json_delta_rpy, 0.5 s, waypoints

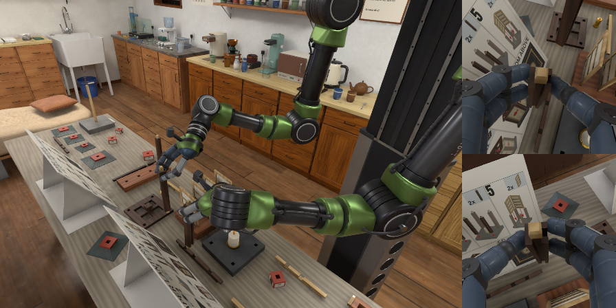R 596 -209 310, 73 5 -68, 7 -100 0, 16, tips 0 -18 145, 12 15 146, -12 15 146. L 552 -67 280, 45 -59 -67, -81 -59 -2, 15, tips 0 16 146, 12 -16 147, -12 -16 147. Base. Camera 661 454 795, -33 -77 -54, -93 37 4

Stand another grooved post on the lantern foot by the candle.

{"right": {"position": {"x": -0.2, "y": 1.3, "z": 0.4}, "grip": 0.01, "thumb": {"thumb_x": 0.0, "thumb_y": 7.8, "thumb_z": -2.5}, "index": {"index_x": 0.0, "index_y": -6.1, "index_z": -2.1}, "middle": {"middle_x": 0.0, "middle_y": -6.7, "middle_z": -2.6}}, "left": {"position": {"x": -30.5, "y": -22.0, "z": -18.9}, "rotation": {"roll": -0.1, "pitch": 0.1, "yaw": -3.9}, "grip": 0.00, "thumb": {"thumb_x": 0.0, "thumb_y": -9.0, "thumb_z": -4.0}, "index": {"index_x": 0.0, "index_y": 7.7, "index_z": -2.7}, "middle": {"middle_x": 0.0, "middle_y": 6.7, "middle_z": -2.0}}, "base": {"forward": 0.0, "left": 0.1, "turn_left": 0.0}}
